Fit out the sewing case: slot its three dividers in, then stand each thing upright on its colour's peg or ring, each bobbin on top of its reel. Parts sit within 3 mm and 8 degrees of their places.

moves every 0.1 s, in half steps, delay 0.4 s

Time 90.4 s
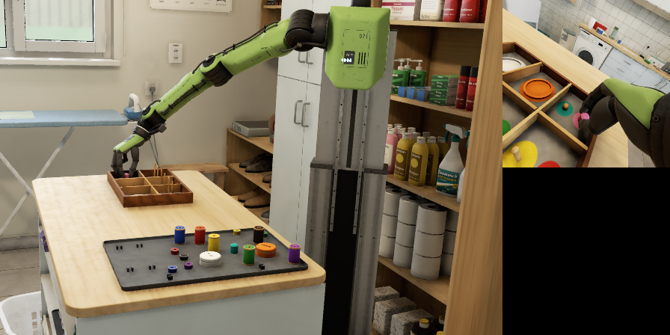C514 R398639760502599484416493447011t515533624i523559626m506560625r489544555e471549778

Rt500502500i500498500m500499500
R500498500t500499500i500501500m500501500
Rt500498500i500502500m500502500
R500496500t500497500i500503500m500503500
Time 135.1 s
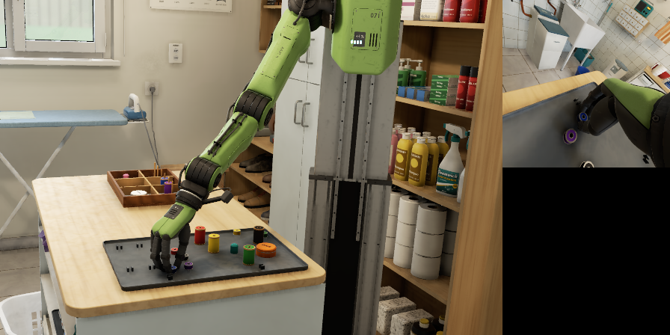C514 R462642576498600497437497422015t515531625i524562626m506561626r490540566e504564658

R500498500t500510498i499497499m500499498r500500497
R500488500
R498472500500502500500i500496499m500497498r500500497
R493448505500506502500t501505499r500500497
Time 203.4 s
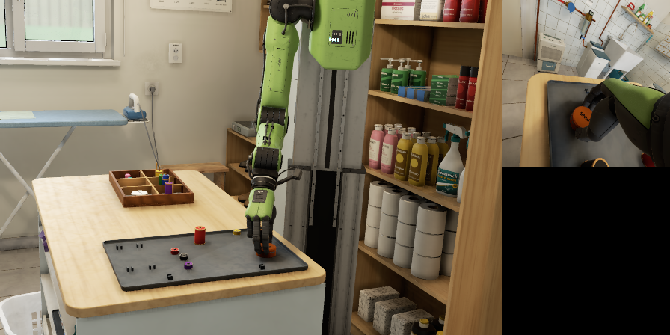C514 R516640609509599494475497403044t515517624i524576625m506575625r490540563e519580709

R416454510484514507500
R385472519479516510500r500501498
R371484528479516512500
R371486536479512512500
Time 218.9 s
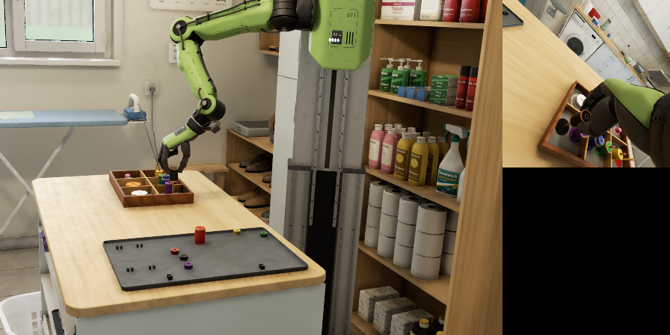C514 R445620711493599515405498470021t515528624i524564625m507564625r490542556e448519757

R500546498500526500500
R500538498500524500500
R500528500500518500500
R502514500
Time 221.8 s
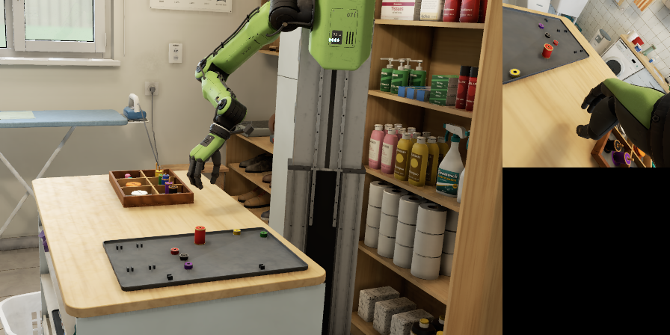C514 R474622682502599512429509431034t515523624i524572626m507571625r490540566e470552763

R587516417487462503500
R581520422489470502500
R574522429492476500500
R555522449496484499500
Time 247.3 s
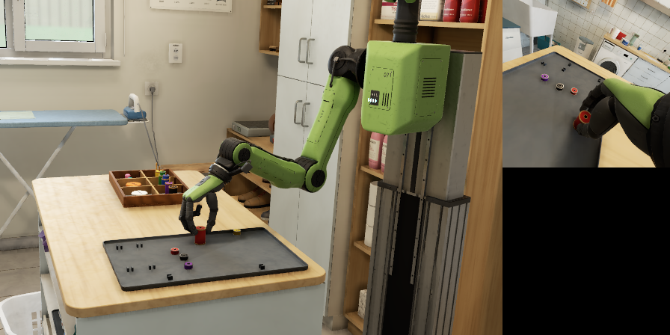C514 R473636623504598482409496459022t515525624i524562626m506562626r490540566e546613688

R500492502t501508498i499496498m500496498r500500497
R497476503500502500500r500500497
R474464515500508500500t500508498
R441464536500520500500r500500497
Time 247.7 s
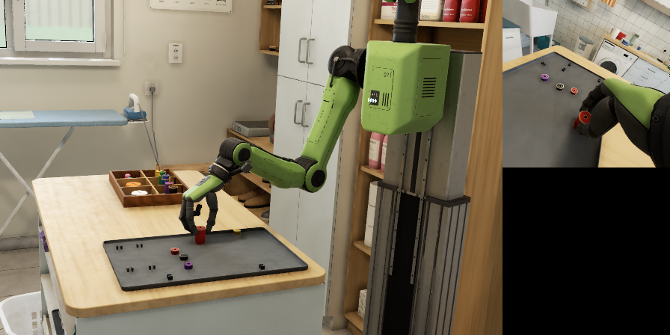C514 R473636623504598482409496459021t515526624i524561626m506562626r490540565e546613688

R413468556500532500500i500497499r500501497
R404474572500536500500
R405476585502540500500
R409478592502542500500t500509498r500501498
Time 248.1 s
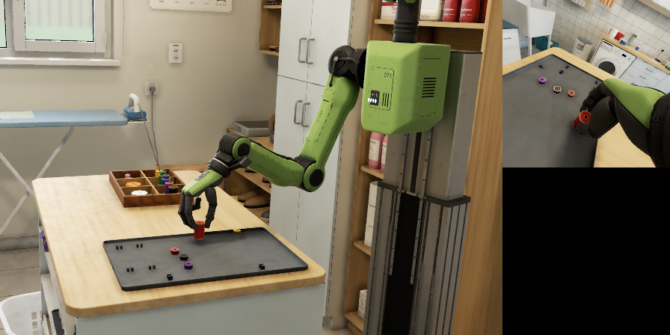C514 R471632624503598482408496461020t516526624i523561625m506562625r490540561e543613688

R416480598502542498500i499496499
R421484603502542498500t501510498m500495498
R426486608502544498500t501511498r500501499
R431488614502544498500i499495499
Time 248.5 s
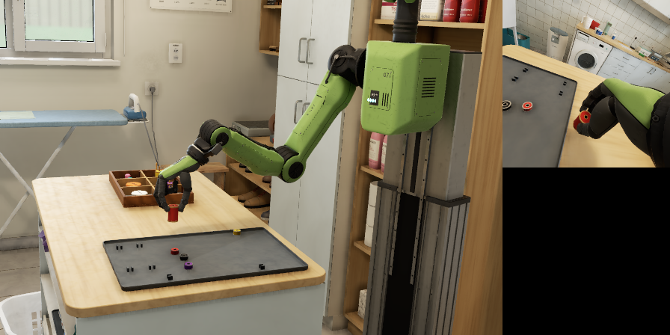C514 R451626638499598482401496487020t515526624i524561625m506562625r490541558e529607695

R439486615502544500500
R446486619500546500500
R454488623500546500500
R460490624502546500500
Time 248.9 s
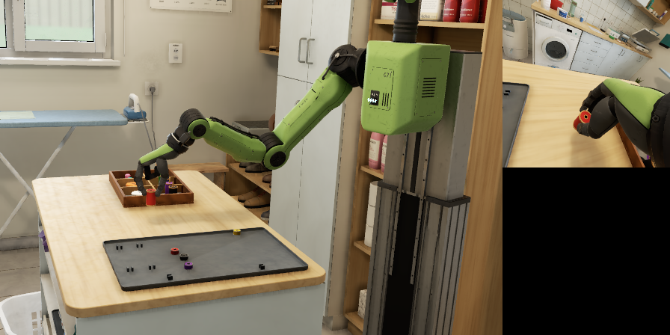C514 R434622660495599484402498519020t515526624i524561625m507562625r490542556e517600705

R465490625502546500500
R473490627502548500500
R481490629502548500500
R489490629502550502500
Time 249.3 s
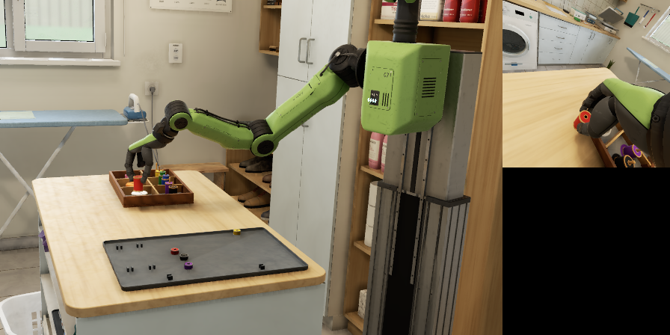C514 R421620685491599487414499551020t515526624i524561625m507562625r490543556e510592714

R497492631502550502500
R503494630502552502500
R512494628502552502500
R521496626502552502500
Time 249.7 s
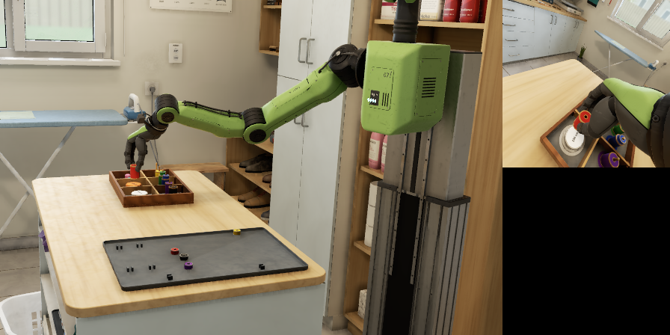C514 R414618712487599491437499577020t515526624i524561625m507562625r490543556e505584723

R530502620502552500500
R536506611502550500500
R537508590504542501500
R531506564504530501500
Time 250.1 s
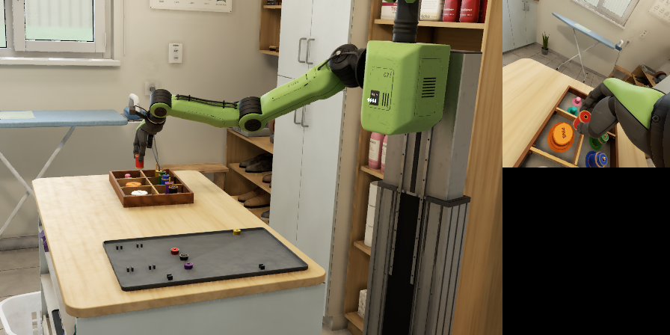C514 R413617740483599497471498596020t515526624i524561625m507562625r490543556e503577731

R521504535502518500500
R509500512
hold
hold
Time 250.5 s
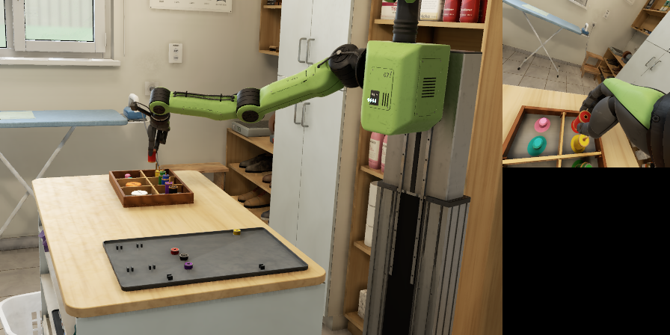C514 R420618764483598504507497600020t515526624i524561625m507562625r490543556e502571736

R500500500500500500500
hold
hold
hold
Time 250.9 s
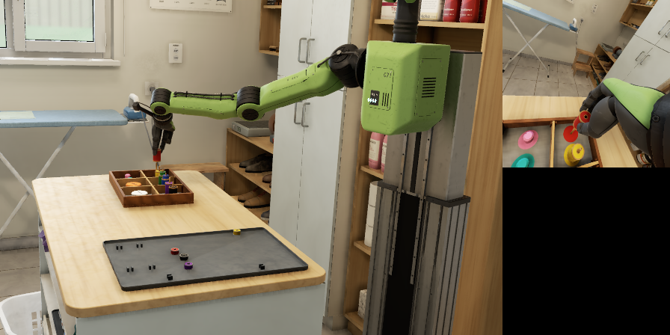C514 R422618769483598506515496599020t515526624i524561625m507562625r490543556e502570738

R500500500498500500500
R498502502
R498506502498498500500
R500510502498498500500
R500514500
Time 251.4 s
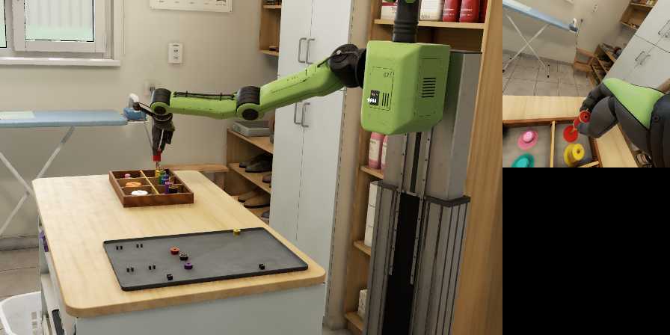C514 R422619769483598506515496599020t515526624i524561625m507562625r490543556e502570738

R500518500500498500500
R500528500500494500500
R500540500500492500500
R500548500500490500500
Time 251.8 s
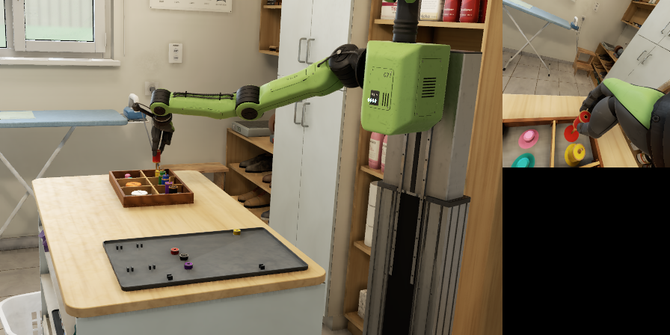C514 R422620770483598505514498599020t515526624i524561625m507562625r490543556e501570737

R500548500500490500500
R500538500500490500500
R500528500500492500500
R500514500
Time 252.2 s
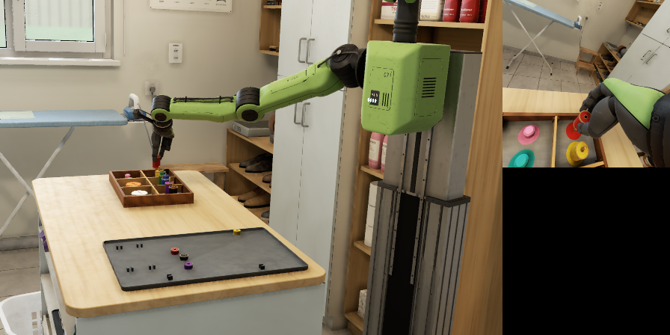C514 R422626770483599504511498599020t515526624i524561625m507562625r490543556e501571736

hold
hold
Rt501508498i500497499m499496499
R500498500t500503500i500499500m500499500
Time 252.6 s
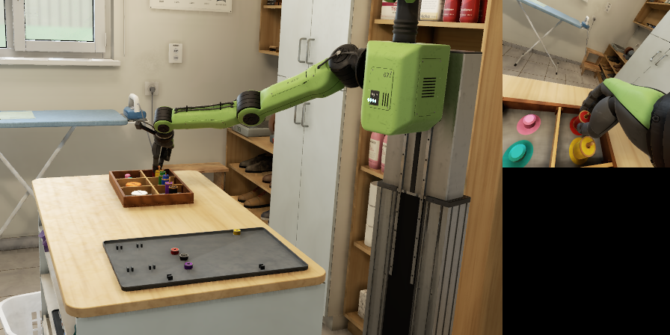C514 R422635770483599503503498600020t515526624i524561625m507562625r490543556e502574735

Rt500499500i500501500m500501500
R500496500t500498500i500502500m500502500
R500482500500504500500t500497500i500503500m500503500
R498460498500508500500t500496500i500504500m500504500
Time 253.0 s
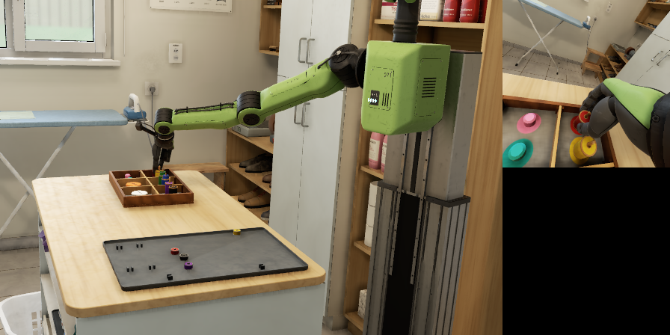C514 R422635770483599502503498600020t516526624i524561625m506562625r490543556e502574735

R494434488498508500500t500496500i500509500m500507500r500498504
R486420472497502497500t500499500r500497506
R470440434497476497500r500498508
R456472398497450495500
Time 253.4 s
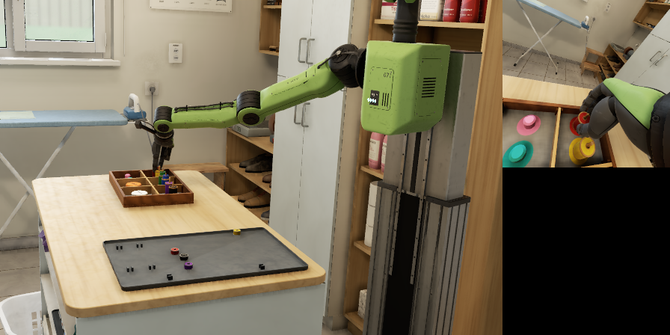C514 R421632770483599503505498600026t515524625i524563626m506565626r490543556e502573735

R454494377497440493500r500500504
R459498372497438493500
R468502368499438496500
R477504366499440496500
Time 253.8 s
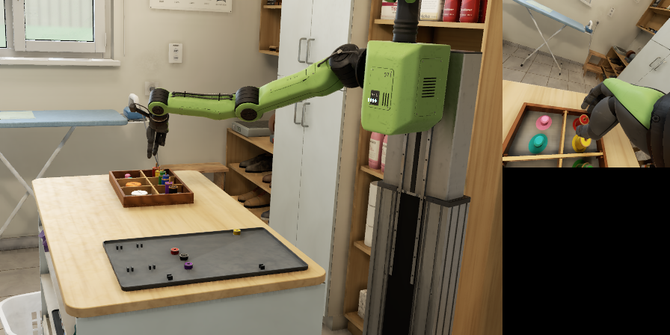C514 R417619760485599499496500600035t515522625i524572626m506571626r490540563e500570735

R485508365499442496500
R490508364501444496500
R498508362500444498500
R504508364502446498500
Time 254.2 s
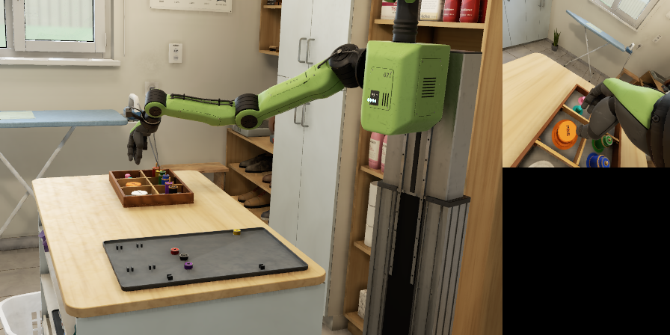C514 R410619731491599493451502587035t515522625i524572626m506571626r490540566e500575726

R512510365502446498500
R518508365502448500500
R525510364502450500500
R531510365502450500500
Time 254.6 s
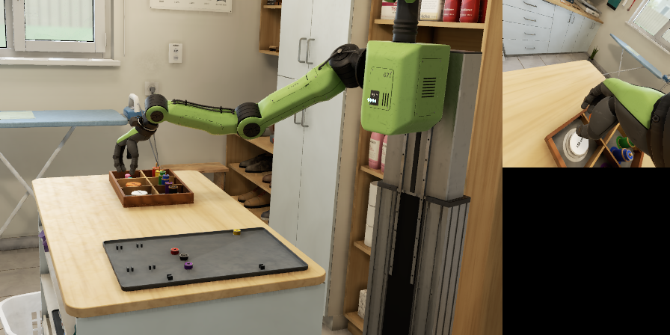C514 R409621702497600492420502560035t515522625i524572626m506571626r490540566e501581716

R538510369504450501500
R544512370503450503500
R550514372502452502500
R555512373502452502500
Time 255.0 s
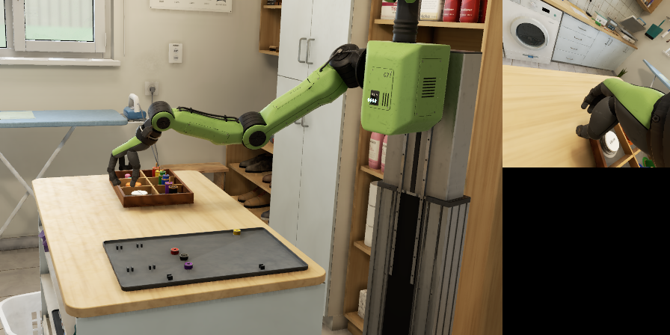C514 R415623674500600494403502525035t515522625i524572626m506571626r490540566e505586704

R563514377503452503500
R566514380503454503500
R572516383501454504500
R579516387501454504500
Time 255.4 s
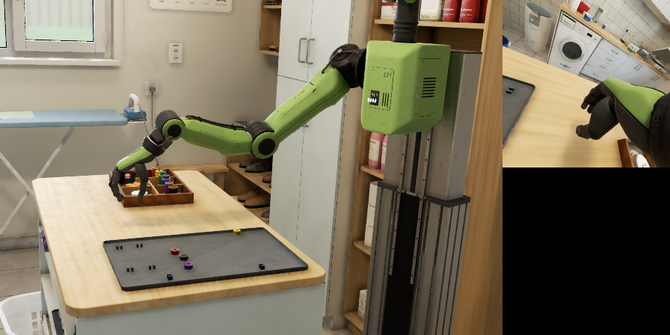C514 R425625647500600497401500488035t515522625i524572626m506571626r490540566e510590692

R586522392503454505500
R589524397503456505500
R591528408502458502500
R588528421502462502500
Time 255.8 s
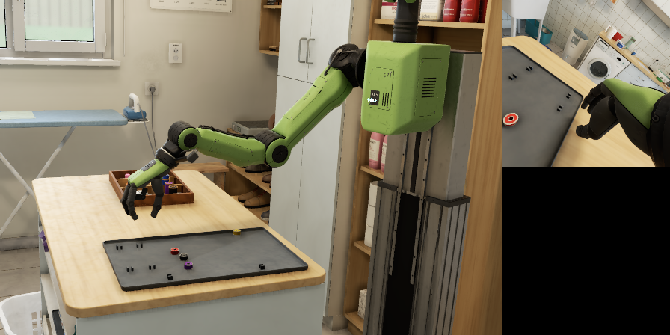C514 R439628622497600499411497454035t515522625i524572626m506571626r490540566e518594679

R568524444502472502500
R547516464500482500500
R525508481
hold
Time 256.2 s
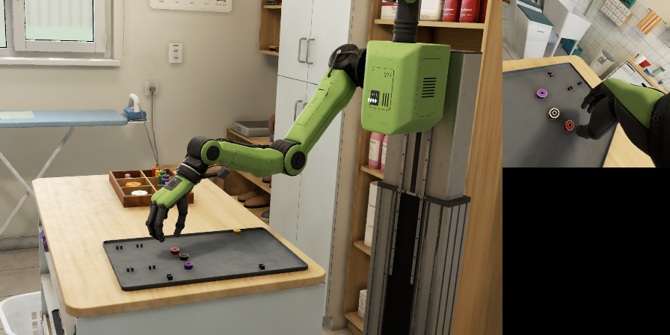C514 R458634601494600500430496428035t515522625i524572626m506571626r490540566e529597669

R502500498500500500500
R500500500
hold
hold
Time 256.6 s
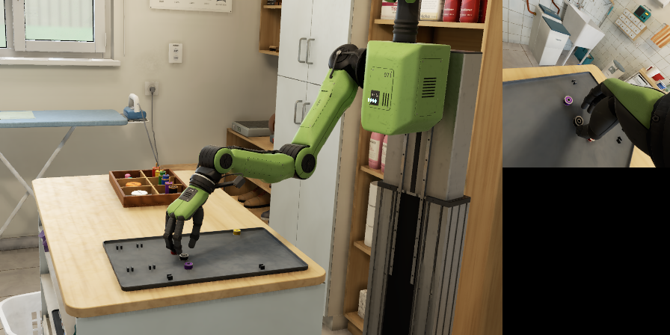C514 R467637595494600500439496421035t515522625i524572626m506571626r490540566e535599665

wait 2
R498510502t500502500i499499500m500499500
R496520501t500506499i499497499m500497499r500500499
R498524502t500502500i500498500m500499500r500500501
R498520500
R500512500r500500501
Rt500499500
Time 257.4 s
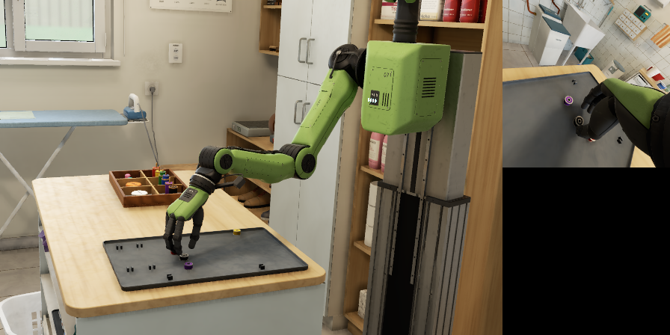C514 R467637595493600500439496421034t515522625i524572626m506571626r490540566e535599665

hold
hold
Rt500505500i500494500m500494500
hold
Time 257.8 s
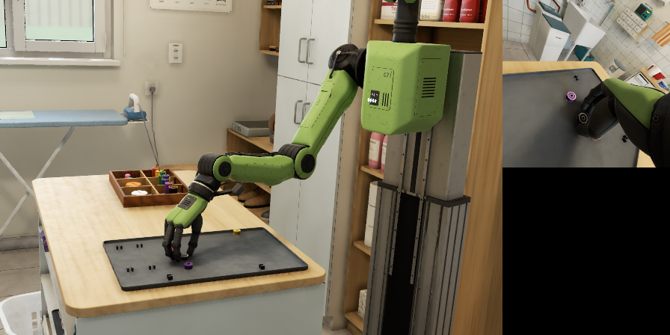C514 R466642595493600500439496421030t515525625i524570626m506570626r490540566e535599665

Rt500505500i500494500m500494500
Rt500505500i500494500m500494500
Ri500494500m500494500
Rt500504500i500494500m500494500
Rt500499500i499499500m500494500
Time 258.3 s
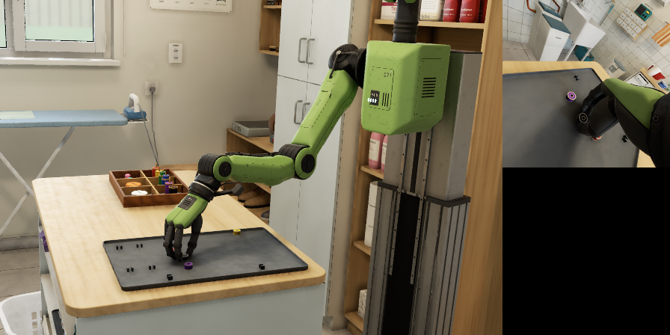C514 R466642595493600500439496421022t515528624i524565626m506565626r490540566e535599665

Ri499500499m500494499
Rt500506499i499495499m500498499r500500499
Rt501511497i499493498m500499498r500500497
R500492500t500509498i500495499m500500499
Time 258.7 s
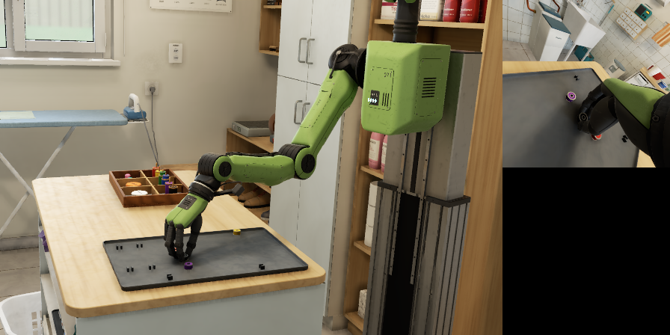C514 R466641595493600500439496421014t515530625i525560626m506559626r490540566e535599665

R500476500t501508498r500500497
R496462520500506498500m500498499r500500497
R489458557499516496500
R484462591499528496500i498495498r500501498
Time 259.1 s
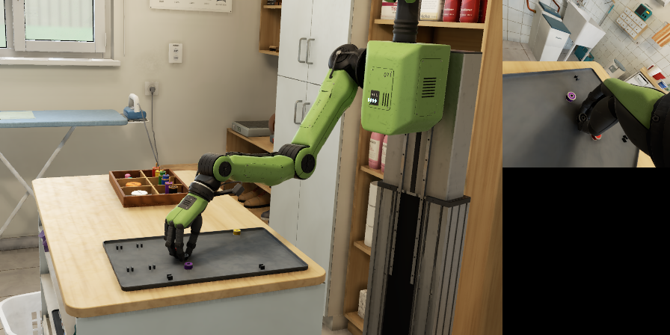C514 R466641595493600500439496421013t515530625i524559626m507557625r490540564e535599665

R479468612499536494500t502508498i498494498r500501498
R475474619500542492500t502509498m499497499
R474478621500546490500r500501498
R474482621500550490500
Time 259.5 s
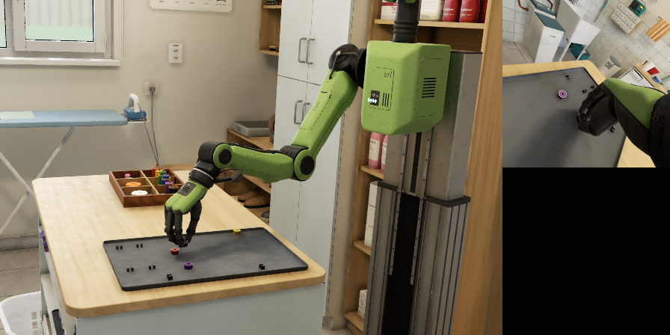C514 R465634603495600500432497426013t514531625i525559626m507558625r490540561e535601668

R476484624500554490500r500501498
R476484626500558492500
R474484625501560494500
R476486626503560495500
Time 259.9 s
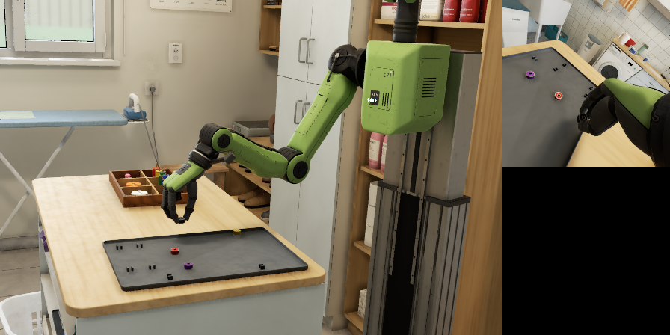C514 R460628628501600500413501451013t514531625i524560626m506557625r490542559e532606683

R476486624503562497500
R478490624504562499500
R478490626506562501500
R478492626507560504500
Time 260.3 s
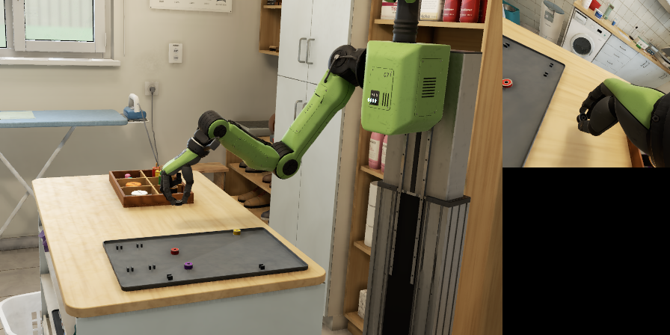C514 R455625654507600498400506493013t515531625i524560626m506557625r490542557e527606700

R478492624509558504500
R479496618511552505500
R481500611513546507500
R485504593511536505500
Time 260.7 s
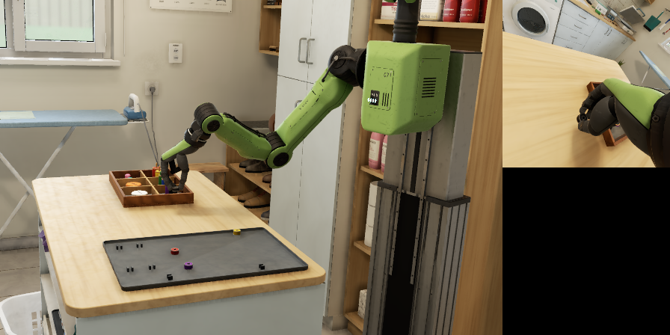C514 R450623681506600498408506538013t515531625i524560626m506557625r490542557e522603716

R491508566508524502500
R496508536504512501500
R499504514502504500500
Rt503509498i499493498
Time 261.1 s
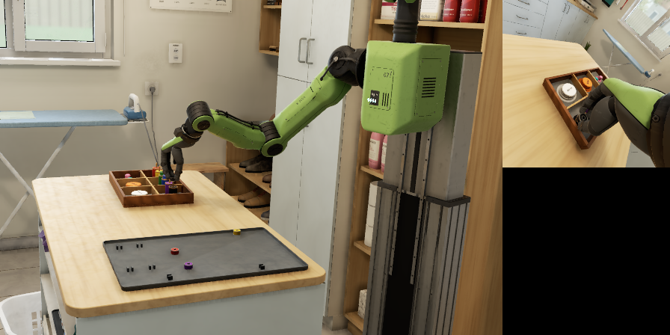C514 R445623705502600503428499569013t515531625i524560626m506557625r490542557e518597729

hold
hold
hold
R500500500500502500500
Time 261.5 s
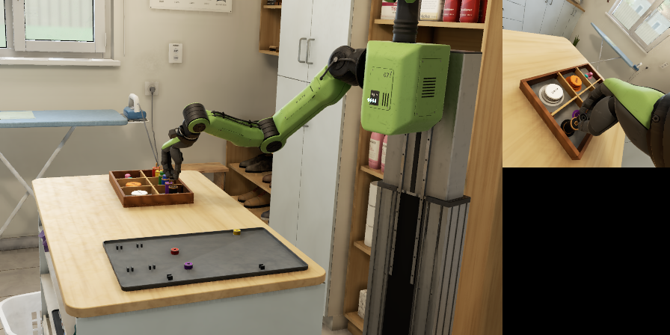C514 R444624712502600506434497575013t515531625i524560626m506557625r490542557e518594733

R502500500498504502500
R502500500498506502500
R502500500498506502500
R500500500498506502500t501509498i498492498m501499500
R500500500498506502500
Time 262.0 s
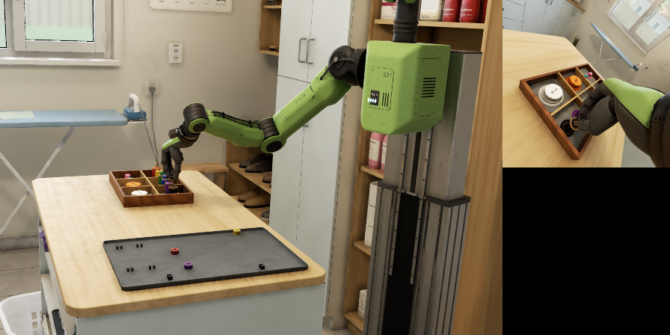C514 R444624712502600506434497575013t516531625i524560626m506557625r490542557e518594733

hold
R502500500498504502500
R502500500498506502500
R502500500498508502500
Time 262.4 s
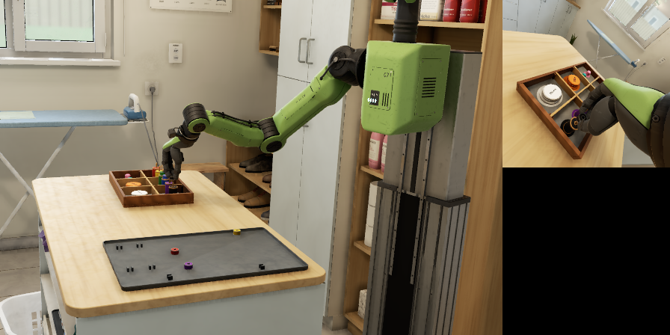C514 R444624712501600505438497578013t515531625i524560626m506557625r490542557e518594733

R500500500498508502500
R502500500498506502500
R502500500498506502500
R502502500498506502500
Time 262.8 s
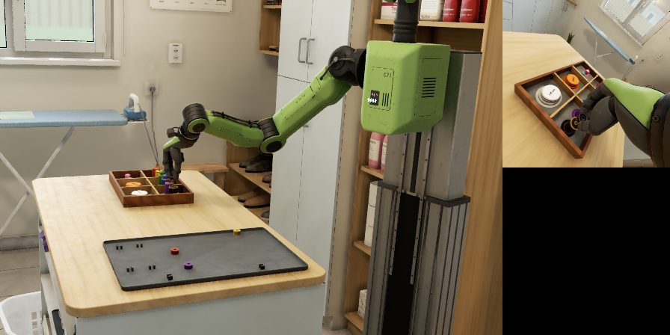C514 R444624712500600503441497581013t515531625i524559626m507558626r490542557e518594733

R500504500498506502500
R500506500
R500508500500500500500
R502510500500498500500
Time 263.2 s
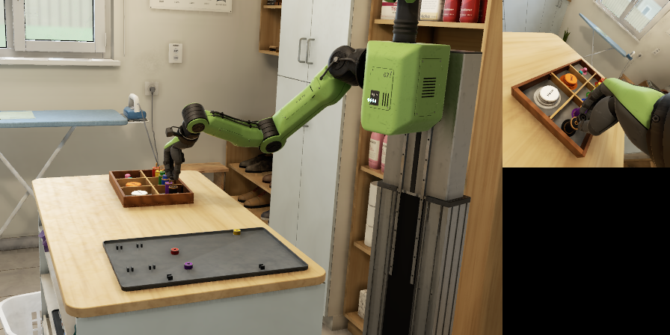C514 R444624712499600502446498584013t515531625i524559626m507558626r490542557e517594733

R502508500500498500500
hold
R500502498
hold
